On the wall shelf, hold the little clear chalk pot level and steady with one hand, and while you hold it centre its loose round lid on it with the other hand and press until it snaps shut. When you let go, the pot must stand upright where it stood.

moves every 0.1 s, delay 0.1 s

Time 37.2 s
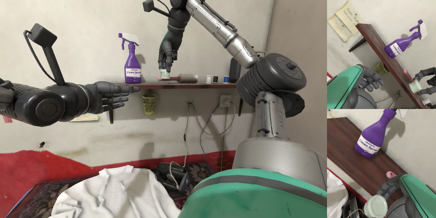C515 R505497385500600499469501595041t515518624i524574625m506573625r490542556l478542551e559507323 L476513342578500563562486423056t515489624i521418626m504418625r488417622l472415609e442491213

R527506541
R521511532
R513515519
R505515508
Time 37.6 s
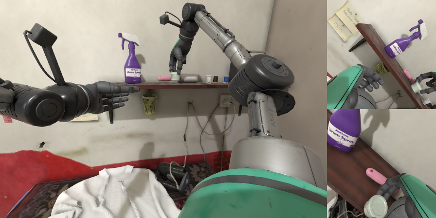C515 R516500401500600499471501596041t515518624i524574625m506573625r490542556l478542551e555507325 L476513343578500563562486423056t515489624i521418626m504418625r488417622l472415609e442491213

R501510501
hold
Rm500491498r500501500
hold
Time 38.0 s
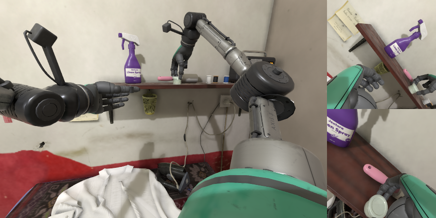C515 R517504404500600500471500596041t515518624i524574625m506573625r490542556l478542551e557510326 L476513343578500563562486423056t515489624i521418626m504418625r488417622l472415609e442491213

hold
R500501500
hold
L500499501
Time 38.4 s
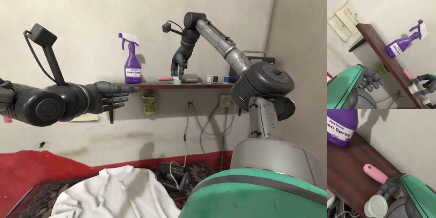C515 R517504404500600500471500596041t515518624i524574625m506573625r490543556l478542551e557510326 L476513343578500563562486423056t515489624i521418626m504418625r488417622l472415609e442491213

hold
hold
L501499500
hold
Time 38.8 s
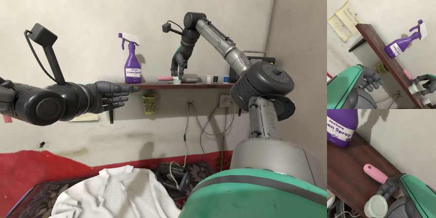C515 R517504404500600500471500596041t515518624i524574625m506573625r490543556l478542551e557510326 L476513343578500563562486423056t515489624i521418626m504418625r488417622l472415609e442492213

hold
R500500500t501512498i499493499m500495499
Rt500502500i500499500m500499500
Rt500499500i500501500m500501500
Rt500499500i500501500m500501500
Rt500499500i500502500m500502500
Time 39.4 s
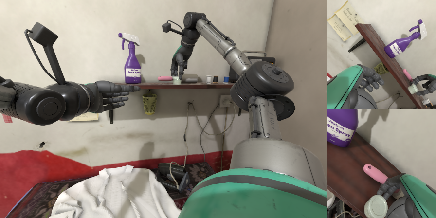C515 R517504404500600500471500596044t515516624i524576626m506575626r490543556l478542551e557510326 L476513343578500563562486423056t515489624i521418626m504418625r488417622l472415609e442491213

Rt500498500i500502500m500502500
Rt500493500i500507500m500508500r500499502l500499502
R500498499t500495500r500497504l500499503
R499492499r500498506l501498506
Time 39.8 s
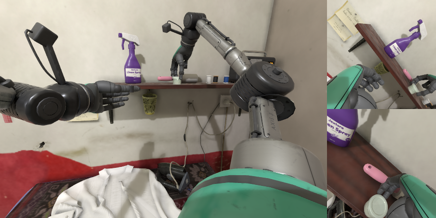C515 R517504404500600500471500596054t515512624i524581626m506581626r490542557l478541552e557510326 L476513343578500563562486423056t515489624i521418626m504418625r488417622l472415609e442491213

R500485498r500499504l500499504
R505478491l500500503
R511475481r500500502l500500502
R518475470
